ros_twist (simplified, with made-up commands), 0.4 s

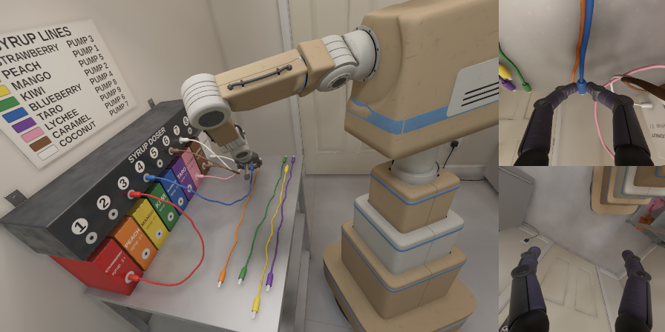R 271 -345 285, 0 0 -100, 0 100 0, 126, tips 0 -74 146, 0 74 147. L 310 483 50, 57 -16 -81, 27 96 0, 9, tips 0 13 146, 0 -12 146. Base. Camera -477 569 609, 82 -8 -57, -25 -94 -22

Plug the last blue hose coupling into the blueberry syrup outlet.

right_twist: {linear: {x: -0.001, y: 0.000, z: 0.000}, angular: {x: 0.00, y: 0.00, z: 0.00}}
right_gripper: {position: 0.126}
right_thumb: {thumb_x: 0.000, thumb_y: 0.000, thumb_z: 0.000}
right_index: {index_x: 0.000, index_y: 0.000, index_z: 0.000}
left_twist: {linear: {x: -0.090, y: -0.142, z: 0.070}, angular: {x: -0.06, y: -0.02, z: 0.14}}
left_gripper: {position: 0.000}
left_thumb: {thumb_x: 0.000, thumb_y: -0.006, thumb_z: -0.005}
left_index: {index_x: 0.000, index_y: 0.011, index_z: -0.010}
cmd_vel: {linear: {x: 0.000, y: 0.000}, angular: {z: 0.000}}
